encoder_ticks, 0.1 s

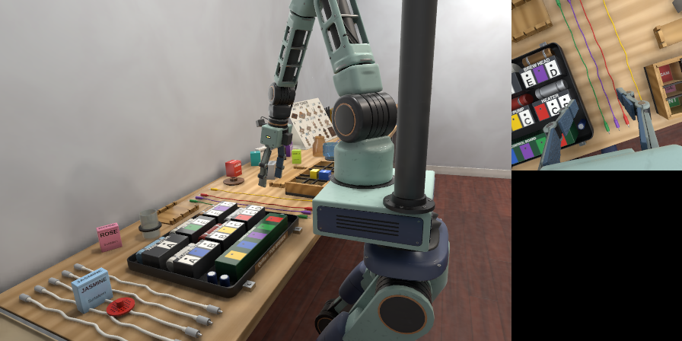R joints 38 17 5 134 12 18 -38, 368 -197 888, 21 -4 -98, -12 -99 1, 88. Torso joints 344. Base. Camera -122 798 1235, 46 -84 -28, -88 -46 -7
2481,2243,2101,3575,2180,2250,1620,88,344,0,0,2048

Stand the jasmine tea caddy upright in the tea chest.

2303,2231,2053,3591,2134,2254,1803,88,344,0,0,2048
